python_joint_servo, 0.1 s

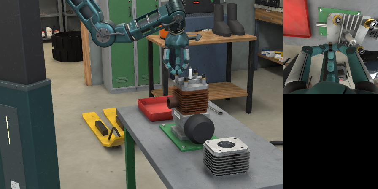R joints 61 27 87 42 -106 108, 357 -357 259, 0 0 -100, -90 -43 0, 10, tips 0 -14 151, 11 6 152, -12 7 152. Torso joints 828. Base. Camera -1030 -1163 664, 78 55 -30, 57 -82 -3
arm.servo_j([1.066, 0.477, 1.513, 0.729, -1.849, 1.891])
arm.gripper.move(0.010)
arm.move_thumb(0.000, -0.014, 0.151)
arm.move_index(0.011, 0.006, 0.152)
arm.move_middle(-0.012, 0.007, 0.152)
torso.move(0.828)
base.move(0.000, 0.000, 0.000)

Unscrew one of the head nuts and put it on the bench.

arm.servo_j([1.055, 0.417, 1.621, 0.652, -1.713, 2.134])
arm.gripper.move(0.013)
arm.move_thumb(0.000, -0.016, 0.151)
arm.move_index(0.011, 0.007, 0.152)
arm.move_middle(-0.013, 0.008, 0.152)
